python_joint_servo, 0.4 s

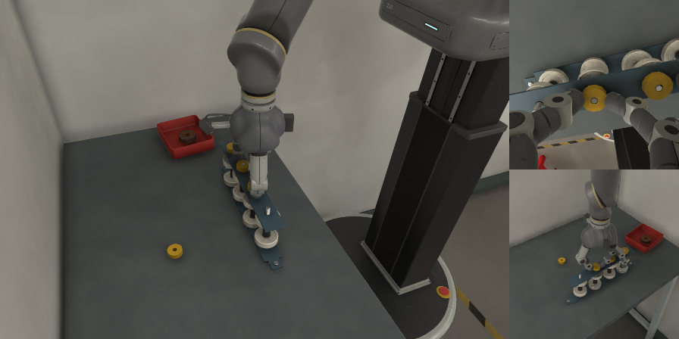R joints -35 52 -26 117 50 28 63, 506 100 120, 0 0 -100, -27 -96 -1, 21, tips 0 -23 175, 30 95 176, 0 21 177, -30 95 176. Torso joints 950. Base. Camera 725 641 629, -29 -72 -63, -94 35 2
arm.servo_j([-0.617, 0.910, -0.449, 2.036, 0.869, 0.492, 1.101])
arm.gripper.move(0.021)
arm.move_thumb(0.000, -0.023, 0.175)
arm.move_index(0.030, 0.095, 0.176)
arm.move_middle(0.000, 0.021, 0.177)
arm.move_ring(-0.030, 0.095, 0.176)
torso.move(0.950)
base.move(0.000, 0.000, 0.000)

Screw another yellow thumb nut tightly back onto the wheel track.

arm.servo_j([-0.637, 0.926, -0.471, 2.030, 0.888, 0.513, 1.174])
arm.gripper.move(0.006)
arm.move_thumb(0.000, 0.005, 0.163)
arm.move_middle(0.000, -0.020, 0.155)
